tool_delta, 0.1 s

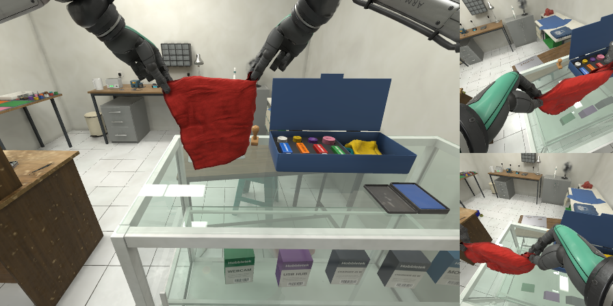R 58 60 506, -54 84 5, 9 -1 100, 0, tips 15 34 125, 24 47 125, 6 47 124, -10 43 56, -22 42 51. L -146 86 495, 44 90 -4, -3 -4 -100, 0, tips 15 -40 125, 24 -50 126, 6 -49 126, -10 -43 56, -22 -41 51. Base. Head 0 23. Camera 365, 0 46 89, 100 0 0

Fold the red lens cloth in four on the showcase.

R499505510503500496500t501513496i498495498m500496498r500500500l500500500 L497493488503493500500t501483494i498509497m500506496r500500500l500500500 B500500500
